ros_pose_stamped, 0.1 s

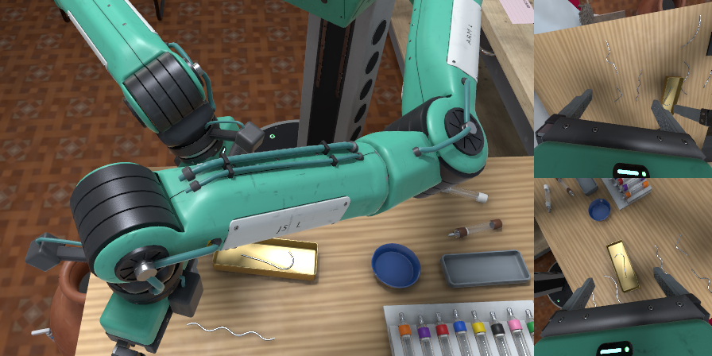R 574 233 1020, -14 40 -90, 94 35 1, 110. L 764 286 1063, 0 1 -100, -93 -37 0, 110. Camera 852 488 1592, -47 -36 -80, -62 79 1
right_pose: {position: {x: 0.5738, y: 0.2332, z: 1.0204}, orientation: {x: -0.555, y: -0.803, z: -0.128, w: 0.178}}
right_gripper: {position: 0.1098}
left_pose: {position: {x: 0.7643, y: 0.2860, z: 1.0626}, orientation: {x: -0.829, y: 0.559, z: 0.001, w: 0.004}}
left_gripper: {position: 0.1098}

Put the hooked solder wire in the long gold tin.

finished: true
